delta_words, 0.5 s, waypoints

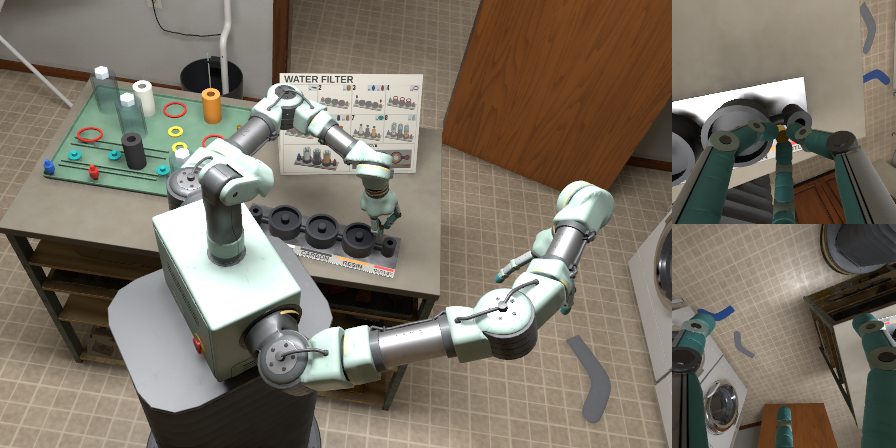R 522 1001 693, 0 100 0, -52 0 85, 142, tips 0 -82 147, 71 41 147, -71 41 147. L 239 1222 990, 23 97 4, 96 -24 14, 10, tips 0 11 146, 12 -8 146, -12 -7 147. Base. Camera 1321, 7 78 63, 100 -9 0

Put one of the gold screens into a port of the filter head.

R right 0 L right 28 down 19 near 19 tipaway 0 close 10t500494497i493505496m510504495
